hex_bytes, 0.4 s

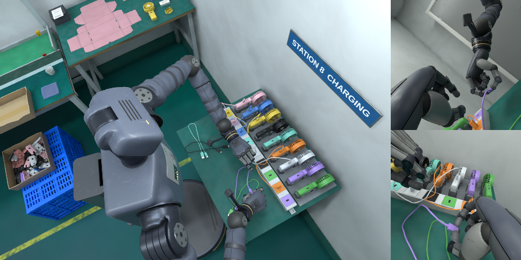R 97 1140 253, -7 89 45, 92 -12 37, 1, tips 18 35 106, 19 57 108, 7 45 63, -10 43 56, -22 42 51. L 92 1077 352, 51 60 -62, -14 77 63, 8, tips 15 -31 124, 16 -63 126, 6 -43 74, -10 -40 66, -21 -39 60. Base. Camera 1224, -12 88 45, 99 14 0

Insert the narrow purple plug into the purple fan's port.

97A8078077729848A6FFF8008008008008008008008008008008008008008008009327B98FF92781482AECE800800800800800800800800800800800800800800800800800800
